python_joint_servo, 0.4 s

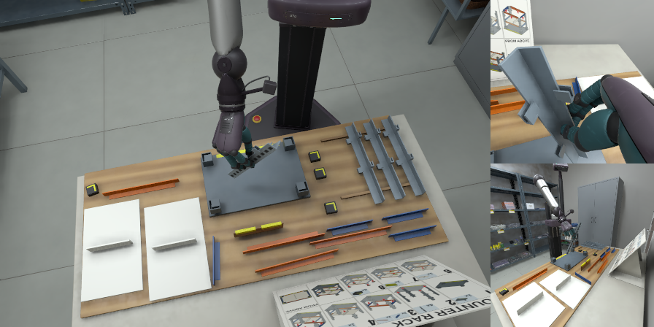R joints 50 48 38 104 63 -2 -70, 598 -101 226, 11 35 -93, 95 -30 0, 0, tips 16 38 124, 24 52 126, 7 52 126, -10 42 57, -22 42 52. Torso joints 842. Base. Camera 1006 -10 992, -46 -11 -88, -14 99 -5
arm.servo_j([0.874, 0.843, 0.664, 1.822, 1.100, -0.035, -1.224])
arm.gripper.move(0.000)
arm.move_thumb(0.016, 0.038, 0.124)
arm.move_index(0.024, 0.052, 0.126)
arm.move_middle(0.007, 0.052, 0.126)
arm.move_ring(-0.010, 0.042, 0.057)
arm.move_little(-0.022, 0.042, 0.052)
torso.move(0.842)
base.move(0.000, 0.000, 0.000)

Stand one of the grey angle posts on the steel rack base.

arm.servo_j([1.135, 1.088, 1.003, 1.818, 0.960, -0.368, -1.055])
arm.move_thumb(0.016, 0.047, 0.121)
arm.move_index(0.023, 0.047, 0.124)
arm.move_middle(0.006, 0.048, 0.124)
arm.move_ring(-0.011, 0.042, 0.057)
arm.move_little(-0.021, 0.041, 0.052)
